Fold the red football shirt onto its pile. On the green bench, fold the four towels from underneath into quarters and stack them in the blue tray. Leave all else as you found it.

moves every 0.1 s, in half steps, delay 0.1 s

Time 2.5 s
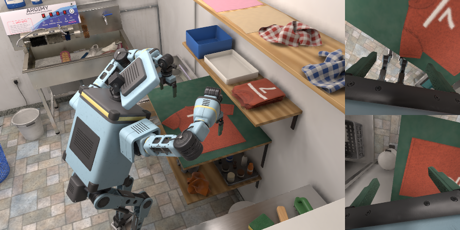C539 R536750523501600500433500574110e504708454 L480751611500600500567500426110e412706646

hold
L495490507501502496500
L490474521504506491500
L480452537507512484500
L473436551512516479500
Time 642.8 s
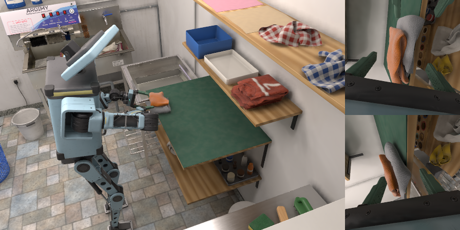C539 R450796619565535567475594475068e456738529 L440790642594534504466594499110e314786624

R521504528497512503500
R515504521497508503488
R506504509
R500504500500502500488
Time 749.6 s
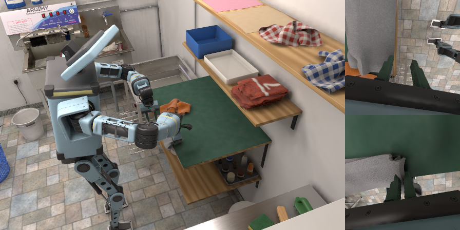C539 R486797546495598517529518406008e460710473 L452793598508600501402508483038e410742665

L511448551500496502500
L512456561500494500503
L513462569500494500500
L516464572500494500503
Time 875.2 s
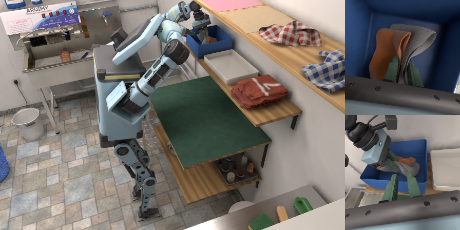C539 R521678659574546549556500417021e496655557 L543700684526593476406519471020e460683707

L498500500
L498500500500500502497
L500500500500500502497
L500500500500500500497
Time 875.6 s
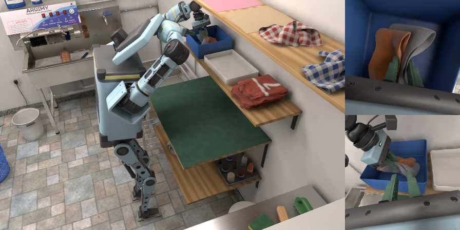C539 R521678659574546549556500417021e496655557 L543700684525594476406518471020e460683707

L500500500500500500497
L500500500498500502497
L500500500498500502497
L500500500500500500497
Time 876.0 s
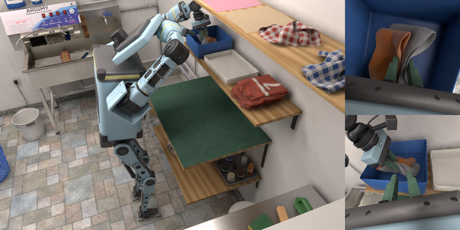C539 R521678659574546549556500417021e496655557 L543700684525594476406518471020e460683707

L498500500500500500497
L498500500500500502497
hold
hold
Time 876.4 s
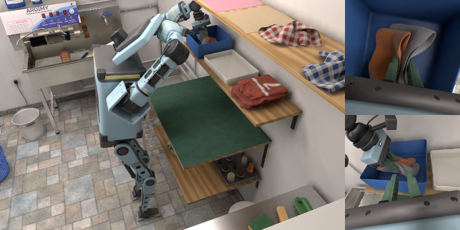C539 R521678659574546549556500417021e496655557 L543700684526594476406518471020e460683707

hold
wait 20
L498504500498500502500
L498508500
L496512501497500505500
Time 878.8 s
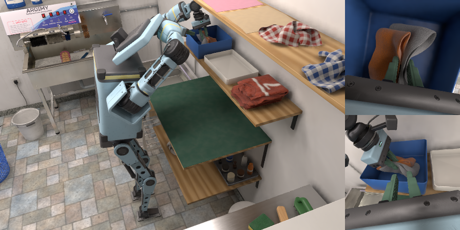C539 R521678659574546549556500417021e496655557 L543701684525594476406518471020e460683707

L497516503497500507500
L497518503498500509500
L496518501498500509500
L496516501
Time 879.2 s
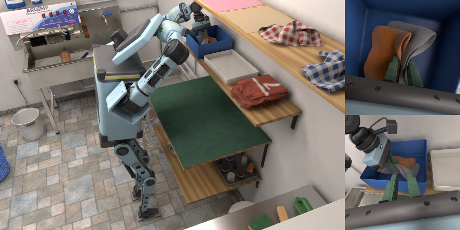C539 R521678659574546549556500417021e496655557 L542703685522594474405514471020e461684707

L498512502499500504500
hold
L500504500
hold
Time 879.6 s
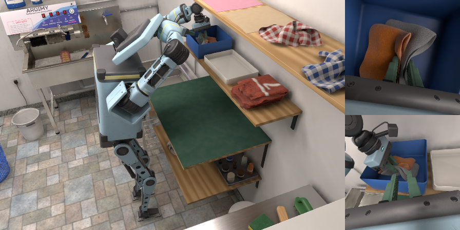C539 R521678659574546549556500417021e496655557 L541705685519594473405511471020e461685707

hold
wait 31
L494498499501500504512
L487494497499500506526
L482492494e491490504
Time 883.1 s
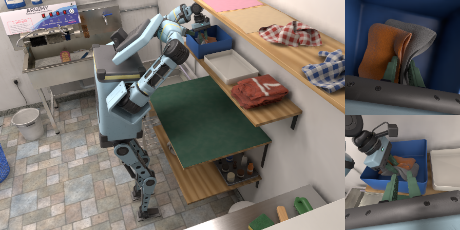C539 R521678659574546549556500417021e496655557 L541705685519595473405510471032e461685707

L482490494500500500511
L485488495
L487492495
L494488499500500498500
